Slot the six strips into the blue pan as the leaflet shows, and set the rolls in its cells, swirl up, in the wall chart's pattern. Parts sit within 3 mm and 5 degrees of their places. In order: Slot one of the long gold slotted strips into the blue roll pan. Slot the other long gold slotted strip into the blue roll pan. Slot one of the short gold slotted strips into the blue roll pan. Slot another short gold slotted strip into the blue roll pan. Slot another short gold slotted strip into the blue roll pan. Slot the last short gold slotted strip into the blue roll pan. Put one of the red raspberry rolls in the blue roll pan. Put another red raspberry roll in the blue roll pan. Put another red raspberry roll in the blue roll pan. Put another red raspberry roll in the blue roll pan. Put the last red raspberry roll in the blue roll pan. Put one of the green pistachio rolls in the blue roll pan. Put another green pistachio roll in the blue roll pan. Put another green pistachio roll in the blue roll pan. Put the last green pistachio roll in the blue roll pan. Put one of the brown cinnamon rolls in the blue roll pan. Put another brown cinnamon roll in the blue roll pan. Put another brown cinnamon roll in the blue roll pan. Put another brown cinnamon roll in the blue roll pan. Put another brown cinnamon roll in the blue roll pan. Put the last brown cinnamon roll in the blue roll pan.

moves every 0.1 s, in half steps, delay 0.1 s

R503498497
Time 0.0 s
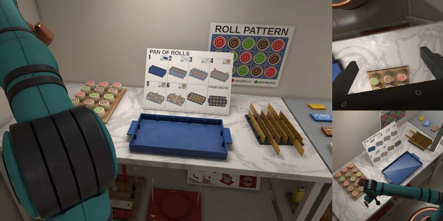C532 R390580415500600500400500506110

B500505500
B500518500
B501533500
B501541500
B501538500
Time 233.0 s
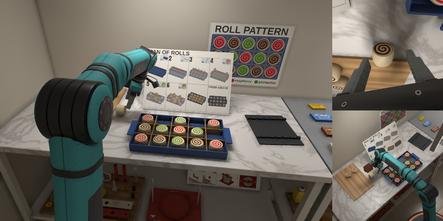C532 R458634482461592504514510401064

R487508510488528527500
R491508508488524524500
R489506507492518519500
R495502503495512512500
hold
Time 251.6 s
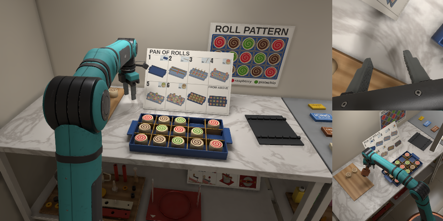C532 R457633498500600499562499422055

R415504591
R416504592
R422504591
R432502579
R448502563
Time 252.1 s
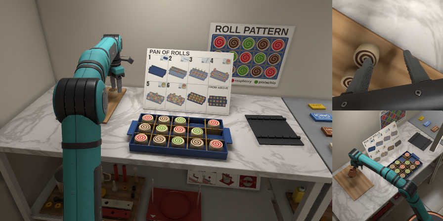C532 R438634518500600499562499422055

R469500537
hold
hold
hold
hold
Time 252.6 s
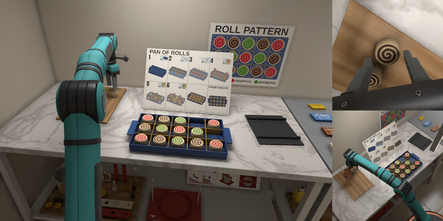C532 R432634525500600500563500422055

R501518498
R501536498
R501548498
R501542498
R500526497
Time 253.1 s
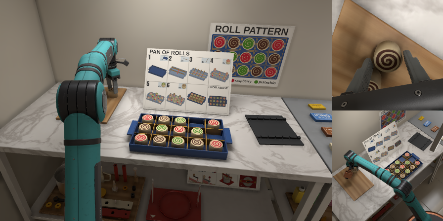C532 R432641525500600500563500422055

hold
hold
hold
hold
R501498498500500500497
R501500498
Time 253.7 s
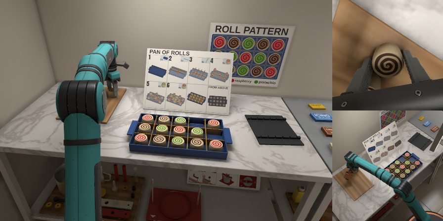C532 R432644525500600500563500422054

R501500498500500500497
hold
R501498498500500500497
hold
hold
R501498498502500501497
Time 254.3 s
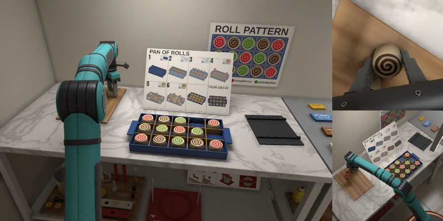C532 R432644525500600500563500422048

hold
R501492498
R501466498500500500497
R504434493
R516414474
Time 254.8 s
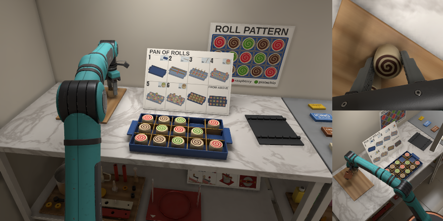C532 R432641525500600500563500422046

R534416453
R556444429500500500497
R573472415
R585492409
R592496410
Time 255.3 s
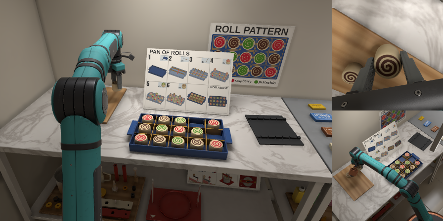C532 R443628512500600500563500422044

R596496416
R600496419
R602496423498500499497
R605496426
R605498429
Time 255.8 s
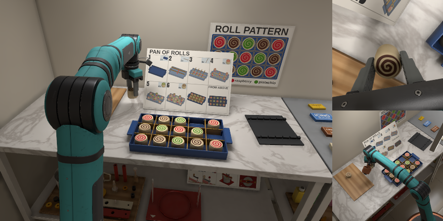C532 R465628494500600500563500422043

R607496430
R609496434
R611496438
R612498440
R611498441
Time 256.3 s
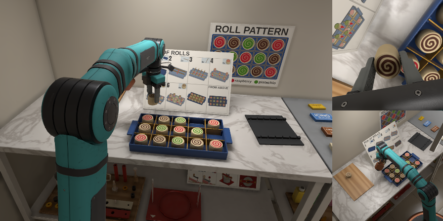C532 R491628480499600500563500422042

R611498441
R611496441
R612496440
R611496441
R611498441
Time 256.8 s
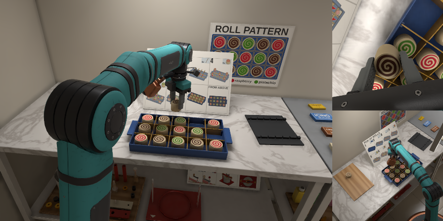C532 R517628467499600500563500422042

R606502444
R583518457
R553534471
R523530488
R507514495
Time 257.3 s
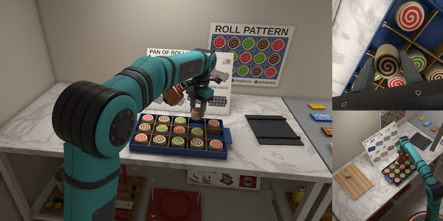C532 R536633457499600500563500422042

hold
hold
hold
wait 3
R497518500
R499538502
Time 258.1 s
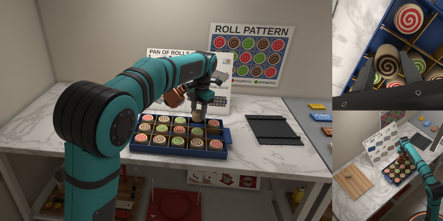C532 R536634457500600500563500422042

R500554500
R500552500
R498538499
R497526497
hold
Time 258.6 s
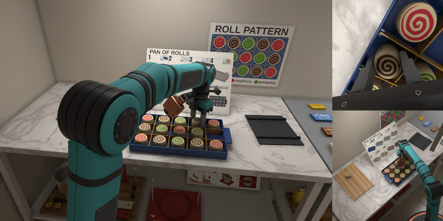C532 R537645458500600499563500422042

hold
R498498499
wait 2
R498498499500500500513
R498496499
hold
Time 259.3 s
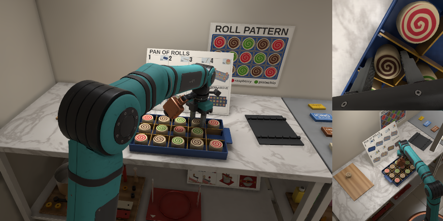C532 R537646458500600499563500422055

R498490499
R497466497
R494436501
R475416508
R452418520
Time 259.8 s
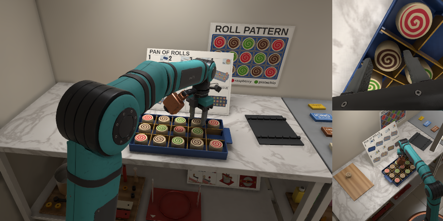C532 R536639458500600500563500422055

R421446533
R399476544
R386498551
R383502554
R383502554
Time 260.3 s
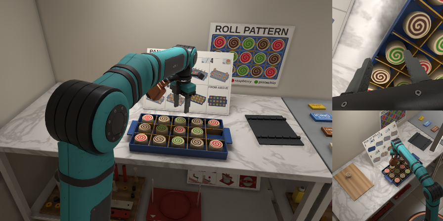C532 R516631467500600499563499422055

R385502555
R386502556502500501500
R388502558
R386502559
R386502559
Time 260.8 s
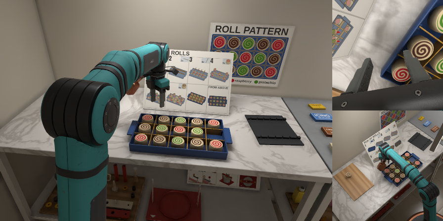C532 R490631479500600499562499422055

R388504560
R389502562
R390502565
R391502566
R391502566
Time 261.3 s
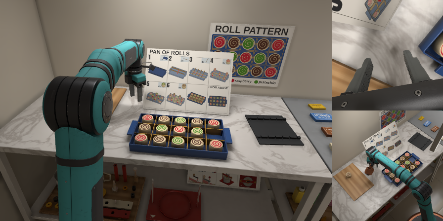C532 R464632493500600499562499422055

R393502567
R393502567
R394502568
R396502570
R397502571
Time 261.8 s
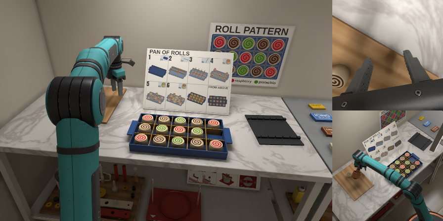C532 R440633509500600499562499422055

R396502572
R399502569
R412502562
R432500548
R461498528
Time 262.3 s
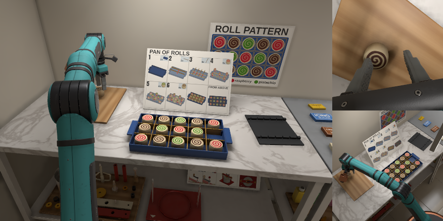C532 R417634524500600499562499422055

R484498510
hold
hold
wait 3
R505496497
hold
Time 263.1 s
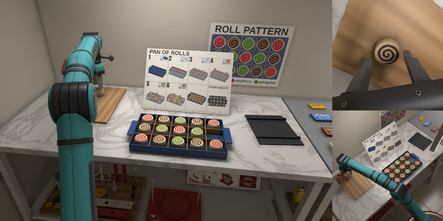C532 R413635527500600500563500422055

hold
hold
R503502500
R502508501
R502522501
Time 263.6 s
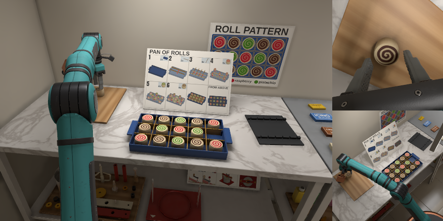C532 R414635527500600500563500422055

R502532501
R501540498
R501538498
R503524497
hold
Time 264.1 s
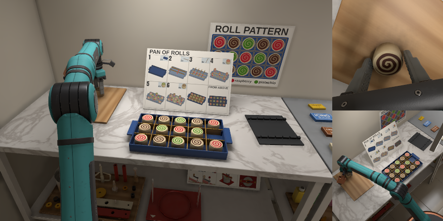C532 R414643527500600500562500422055

hold
hold
hold
R501498498500500500497
hold
R501498498500500500497
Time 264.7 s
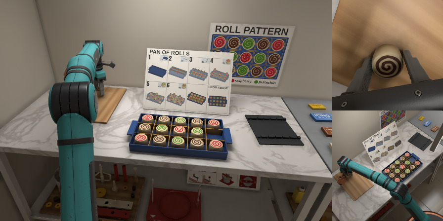C532 R414644527500600500563500422052

hold
R501498498500500500497
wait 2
R501498498500500500497
hold
R501492498
R501464498
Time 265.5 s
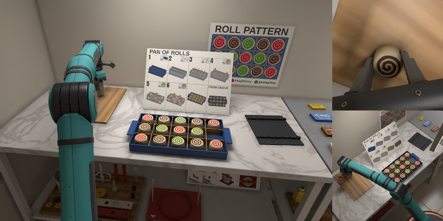C532 R414644527500600499563499422047

R505432494502500501497
R525412482
R551416464
R579446446
R596472434500500500497
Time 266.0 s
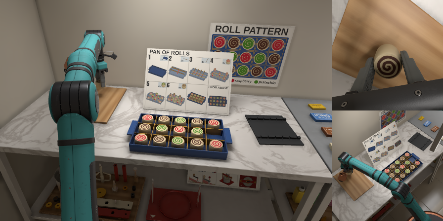C532 R419630524500600500562500422045

R607492427
R610496427
R609496424
R608496426
R608496426
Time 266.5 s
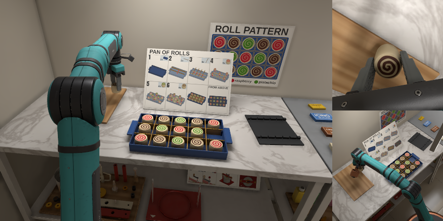C532 R443628508499600500563500422044

R608496426
R609496424
R608496426498500499497
R608498426
R607498427
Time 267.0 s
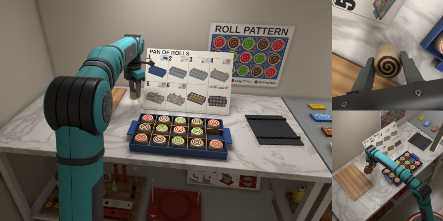C532 R468628492499600500563500422043

R608498426
R608496426
R608496426
R607496427
R607496427
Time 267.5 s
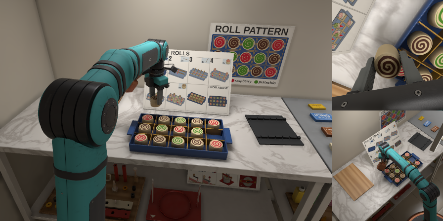C532 R494628476499600500563500422042

R607498427
R608496426
R606496424
R605496426
R607498427
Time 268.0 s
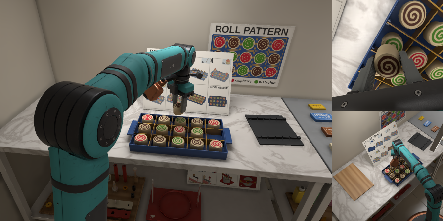C532 R519628460499600500563500422043

R607498427
R608496426
R605496426
R601502431
R579518446
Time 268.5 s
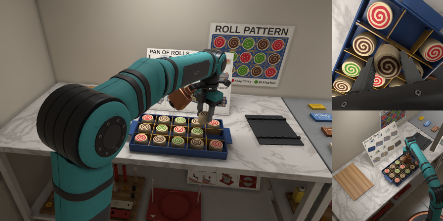C532 R543629443499600500563500422043

R552534465
R524530483
hold
hold
R497496497501500498500
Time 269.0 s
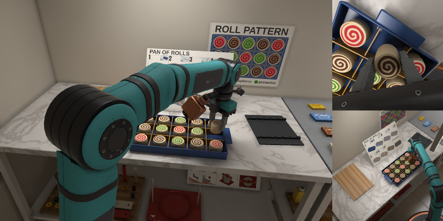C532 R553634438500600499563500422042

R498496499
hold
hold
hold
R496496499
R494496501
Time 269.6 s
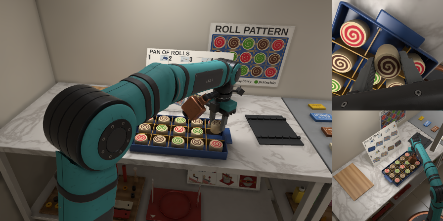C532 R553634438500600500563500422042

hold
hold
hold
R497518497
R498538499
R498554499
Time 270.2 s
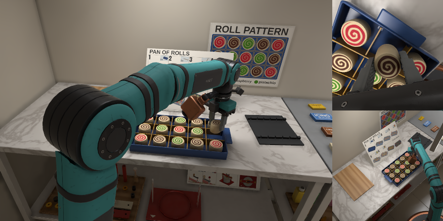C532 R553634438500600500563500422042

R498552499
R497538497
R497526497
hold
hold
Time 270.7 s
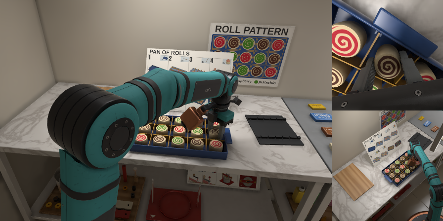C532 R552645438500600500563500422042

R498498499
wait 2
R498498499500500500513
R498496499
hold
R498492499
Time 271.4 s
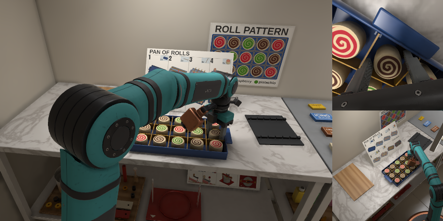C532 R553646438500600500563500422055

R497468497
R497438497
R494406492
R487392484
R474394466
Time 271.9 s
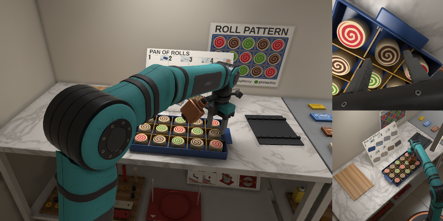C532 R552635438500600500563500422055

R456406446
R442424426
R432440416
R430450411
R432454413
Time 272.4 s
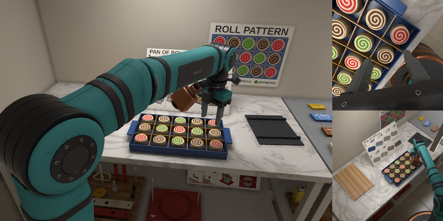C532 R541616423500600500563500422055

R439458423
R450466438
R466478459
R481488476
R490494490
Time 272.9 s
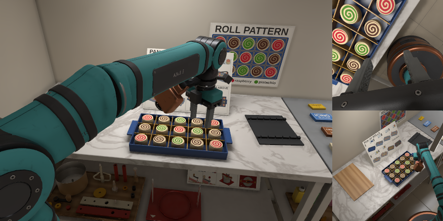C532 R530609409500600500563500422055

hold
hold
hold
hold
hold
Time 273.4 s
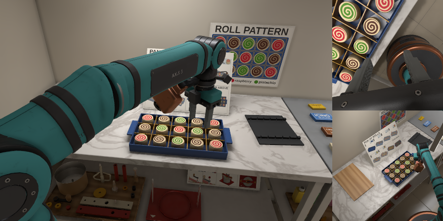C532 R530609408500600500563500422055

hold
hold
hold
hold
hold
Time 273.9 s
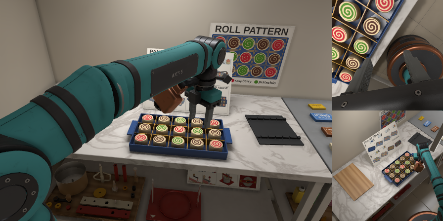C532 R530609408500600500563500422055

done
